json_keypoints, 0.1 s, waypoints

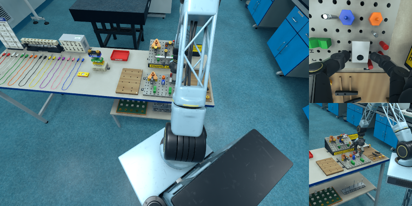R 533 -373 68, 5 -1 -100, 77 -64 4, 44, tips 0 -36 176, 30 125 157, 0 32 178, -30 125 157. Camera -2 165 876, 44 -29 -85, -55 -83 0
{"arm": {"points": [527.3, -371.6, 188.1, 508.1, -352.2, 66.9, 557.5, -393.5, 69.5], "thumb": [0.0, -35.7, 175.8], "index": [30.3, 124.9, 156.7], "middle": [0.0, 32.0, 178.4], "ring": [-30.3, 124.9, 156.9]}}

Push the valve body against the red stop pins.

{"arm": {"points": [526.7, -368.0, 187.6, 514.7, -355.7, 66.7, 549.0, -384.3, 68.7], "thumb": [0.0, -24.2, 175.8], "index": [30.3, 124.5, 157.2], "middle": [0.0, 20.5, 178.4], "ring": [-30.3, 124.0, 157.7]}}
